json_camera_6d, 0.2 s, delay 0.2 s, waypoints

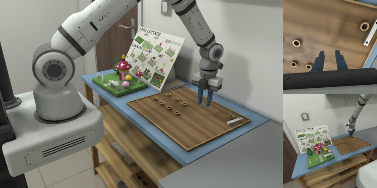R 266 36 1007, -1 90 44, 76 29 -58, 28. Base. Camera 1342, 1 -90 -44
{"arm": {"position": [0.266, 0.036, 1.007], "rotation": [0.645, -0.331, 0.689, 0.764, 0.289, -0.576], "gripper": 0.028}, "base": [0.000, 0.000, 0.000]}

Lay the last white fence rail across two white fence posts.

{"arm": {"position": [0.353, 0.070, 0.973], "rotation": [0.836, -0.238, 0.495, 0.549, 0.371, -0.749], "gripper": 0.028}, "base": [0.000, 0.000, 0.000]}
